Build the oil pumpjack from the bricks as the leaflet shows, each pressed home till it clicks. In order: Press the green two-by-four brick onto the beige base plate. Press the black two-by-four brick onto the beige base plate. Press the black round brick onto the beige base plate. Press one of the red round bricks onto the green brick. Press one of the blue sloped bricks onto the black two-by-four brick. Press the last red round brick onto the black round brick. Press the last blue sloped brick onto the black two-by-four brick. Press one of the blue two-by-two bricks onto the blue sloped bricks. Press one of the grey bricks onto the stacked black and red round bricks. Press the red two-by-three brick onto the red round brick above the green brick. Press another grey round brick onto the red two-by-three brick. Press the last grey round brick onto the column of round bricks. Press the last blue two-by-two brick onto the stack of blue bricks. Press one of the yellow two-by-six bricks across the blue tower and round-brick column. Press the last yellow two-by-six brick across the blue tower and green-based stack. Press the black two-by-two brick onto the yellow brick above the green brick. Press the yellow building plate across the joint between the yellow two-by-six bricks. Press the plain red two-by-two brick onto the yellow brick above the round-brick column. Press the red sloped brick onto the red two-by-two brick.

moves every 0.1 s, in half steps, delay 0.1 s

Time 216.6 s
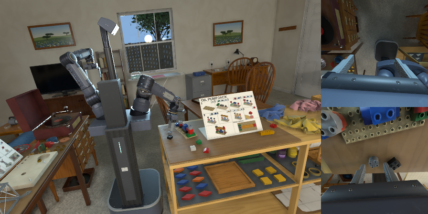C519 R502653553475597494521500402048e471550512 L336552656500600500600500504110e328504579

hold
R496518501
R490534501
R490536501
R492526501500500500460e514508500
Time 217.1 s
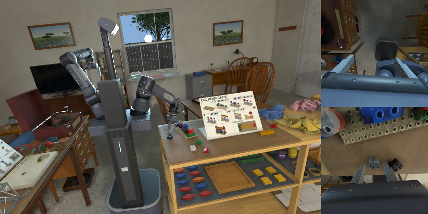C519 R501657553475597494521500402048e473553511 L336552656500600500600500504110e328504579

R496516499500500500460e514498504
R498506500500500500460e506498503
hold
R500500500500500500460
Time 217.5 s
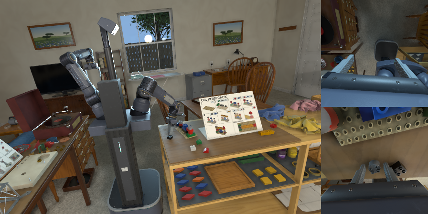C519 R500661553475597495521500402043e475554511 L336553656500600500600500504110e328504579

R500500500500500500469
hold
hold
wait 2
R502488500
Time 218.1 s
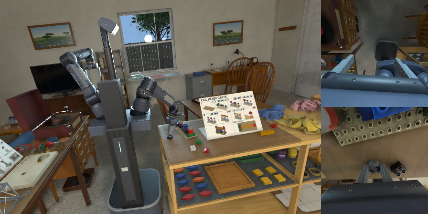C519 R500661553475597495521500402030e475554511 L336552656500600500600500504110e328504579

R508474503
R517454510
R525442522
R536440535500502500500
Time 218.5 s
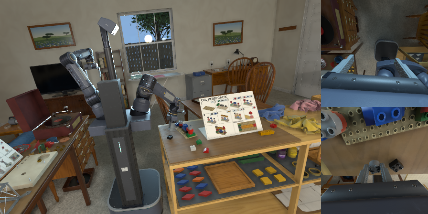C519 R503654554475597495521500402030e474550513 L336552656500600500600500504110e328504579

R542440548500506500500e530474520
R542434548502510500500e525476522
R543434542502512500500e521472523
R551450539500512500500e535482523
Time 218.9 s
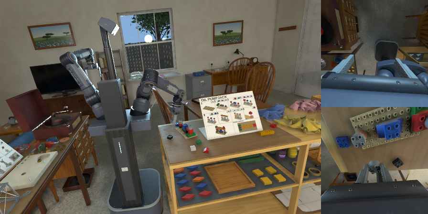C519 R511640563475597496516500401030e479543518 L336552656500600500600500504110e328504579

R559472540500510500500
R554494535500508500500
R543506528500506500500
R526510518
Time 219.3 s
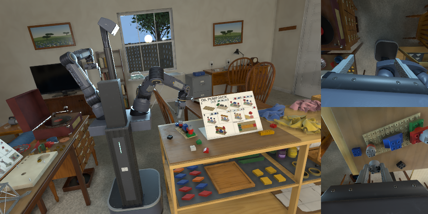C519 R522636571474597497510500400030e489541522 L336552656500600500600500504110e328504579

R515510510
hold
hold
hold
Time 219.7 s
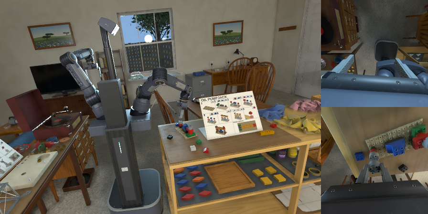C519 R525637573474597498509500400030e494543524 L336552656500600500600500504110e328504579

hold
R498516500
R498532502500498500500
R498530502
R500518500
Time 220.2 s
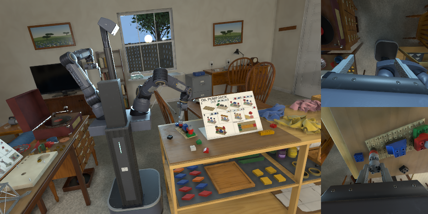C519 R525641573474597498509500400030e495545524 L336552656500600500600500504110e328504579

R500512500
R500510500
R498510500e503514494
R498512500
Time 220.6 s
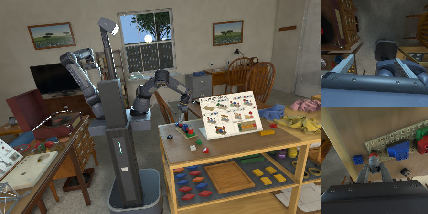C519 R525644573474597497510500400030e497546524 L336552656500600500600500504110e328504579

R498518500
R498522500
hold
hold
